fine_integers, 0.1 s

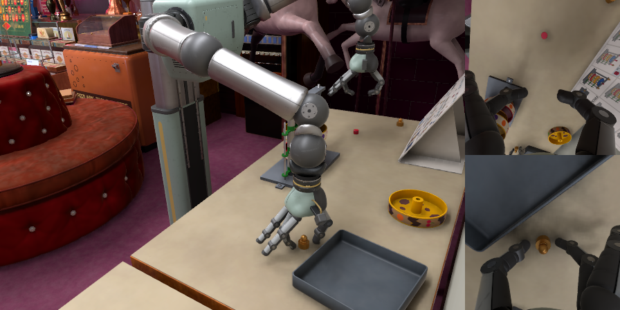R 650 -422 818, 0 -1 -100, -65 -76 1, 41, tips 0 -30 145, 23 103 129, 0 29 146, -23 101 130. L 564 213 982, 0 0 -100, 94 34 0, 43, tips 0 31 129, 23 -102 129, 0 -30 131, -23 -103 129. Base. Camera 942 -1075 1385, -54 73 -43, 82 57 -6
65017,-42166,81797,29343,-10806,30,4115,0,-3013,14468,2303,10304,12876,0,2872,14616,-2303,10142,13031,56445,21335,98192,18072,25651,-17,4343,0,3136,12888,2303,-10244,12916,0,-2978,13069,-2303,-10277,12907,0,0,0

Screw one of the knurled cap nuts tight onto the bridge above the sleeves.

64901,-42326,81874,29339,-10808,25,3337,0,-2666,14467,2303,10318,12908,0,2525,14616,-2303,10331,12905,56466,21338,98179,18071,25653,-20,4346,0,3124,12894,2303,-10195,12936,0,-2960,13070,-2303,-10275,12920,4,-4,-2
